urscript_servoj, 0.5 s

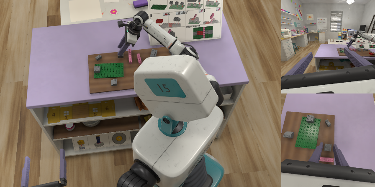R joints 59 38 -30 64 -115 88 -34, 646 -339 861, 34 30 -89, 66 -75 0, 41. L joints -12 36 56 123 -67 77 -29, 395 355 1065, 74 -67 -10, -65 -74 16, 128. Torso joints 293. Base. Camera -164 439 2182, 35 -40 -85, -77 -64 -1
servoj([1.0245, 0.6707, -0.5247, 1.1118, -2.0123, 1.5313, -0.5976]) # right
rq_move(173) # right
servoj([-0.2073, 0.6257, 0.9811, 2.1460, -1.1765, 1.3378, -0.5101]) # left
rq_move(0) # left
set_torso([0.293])
set_base([0.000, 0.000, 0.0000])

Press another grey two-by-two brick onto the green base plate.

servoj([0.9865, 0.6686, -0.5314, 1.1004, -2.0151, 1.4855, -0.6147]) # right
set_base([0.000, 0.000, 0.0002])
